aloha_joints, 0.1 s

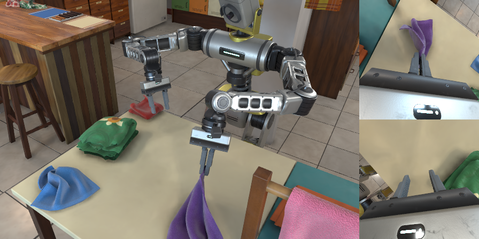R joints 77 53 -69 117 -91 82 -4, 417 -141 999, 14 33 -93, 92 -39 0, 51. L joints 89 30 -79 70 -117 84 59, 642 209 1028, 44 11 -89, 33 -94 5, 4. Torso joints 414. Base. Camera 1223 538 1659, -67 -48 -56, -59 81 1
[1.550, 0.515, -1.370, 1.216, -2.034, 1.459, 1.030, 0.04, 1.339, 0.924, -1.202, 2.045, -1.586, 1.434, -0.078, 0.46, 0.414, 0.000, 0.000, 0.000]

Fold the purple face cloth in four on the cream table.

[1.599, 0.461, -1.331, 1.188, -1.980, 1.574, 1.173, 0.00, 1.308, 0.953, -1.183, 2.044, -1.594, 1.364, -0.096, 0.46, 0.414, 0.000, 0.000, 0.000]
